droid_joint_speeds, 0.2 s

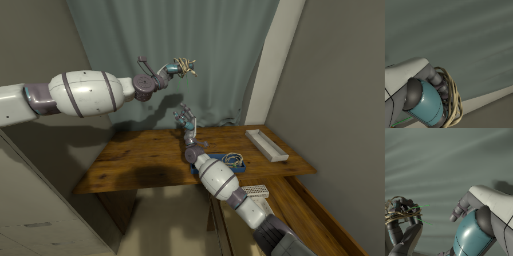R joints 54 12 -43 82 52 36 97, 808 69 485, 7 59 81, 95 -28 12, 48, tips 22 11 153, 21 104 155, 9 55 93. L joints 119 45 -99 99 142 17 52, 849 13 693, 20 -96 21, -98 -20 -1, 0, tips 20 -53 150, 30 -66 153, 6 -67 152. Torso joints 521. Base. Head 0 31. Camera 175 0 757, 85 0 -52, 0 -100 0

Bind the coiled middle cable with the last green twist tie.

[-0.01, 0.00, 0.00, 0.02, 0.00, 0.00, -0.01, 0.60, 0.000, 0.000, 0.000, 0.000, 0.000, 0.000, 0.000, 0.000, 0.000, 0.62, -0.42, -0.65, -0.07, 0.89, 0.59, -0.35, 1.00, 0.000, 0.000, 0.000, 0.000, 0.000, 0.000, 0.000, 0.000, 0.000, 0.000, 0.000, 0.000, 0.00, 0.00, 0.00]
